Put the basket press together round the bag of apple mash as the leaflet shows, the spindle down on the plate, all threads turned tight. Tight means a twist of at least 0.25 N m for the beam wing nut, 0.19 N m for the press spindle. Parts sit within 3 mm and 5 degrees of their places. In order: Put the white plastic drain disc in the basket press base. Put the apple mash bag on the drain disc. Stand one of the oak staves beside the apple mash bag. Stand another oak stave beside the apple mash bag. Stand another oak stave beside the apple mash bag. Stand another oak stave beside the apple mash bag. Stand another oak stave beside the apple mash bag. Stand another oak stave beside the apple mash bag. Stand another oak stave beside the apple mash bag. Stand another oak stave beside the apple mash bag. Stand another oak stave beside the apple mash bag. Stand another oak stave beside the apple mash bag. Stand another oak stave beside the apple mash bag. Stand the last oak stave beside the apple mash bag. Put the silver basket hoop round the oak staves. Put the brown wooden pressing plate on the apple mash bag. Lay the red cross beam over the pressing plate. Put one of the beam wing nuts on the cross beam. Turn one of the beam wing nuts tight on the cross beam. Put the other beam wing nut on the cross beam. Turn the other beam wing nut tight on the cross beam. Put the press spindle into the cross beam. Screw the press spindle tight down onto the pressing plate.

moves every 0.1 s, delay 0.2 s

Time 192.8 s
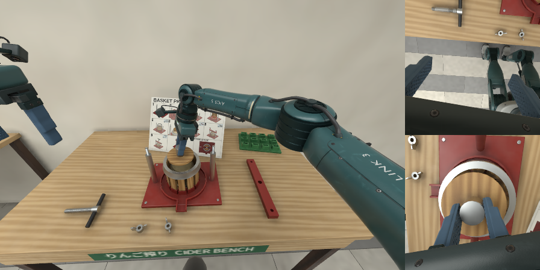C534 R484591356476597492470500595031e554536311 L421541307500600500599500489110e378519254 E498534

hold
hold
hold
hold
R501501500500500501500
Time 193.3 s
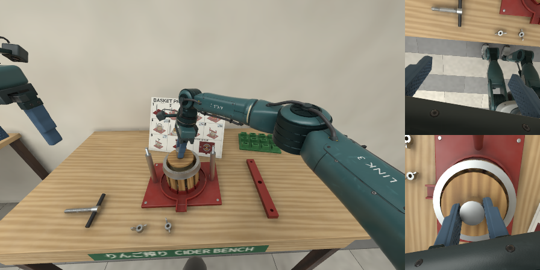C534 R484592357476597493470500595031e553536311 L421541307500600500599500489110e378519254 E498534

R501503500
R501505500
R501505499
R500505500
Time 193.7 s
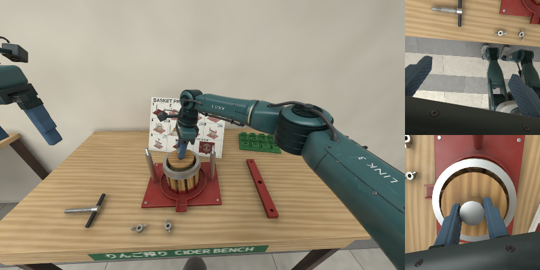C534 R484594356475597493470500595031e554537311 L421541307500600500599500489110e378519254 E498534

R500504500
R500504500
R500505500
R500505500
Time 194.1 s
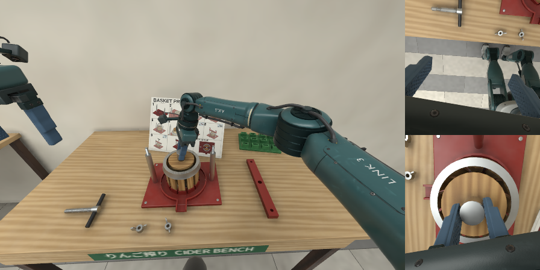C534 R484596356475597493470499595031e554538311 L421541307500600500599500489110e378519254 E498534

R500505500
R500505500
R500505500
R500505500
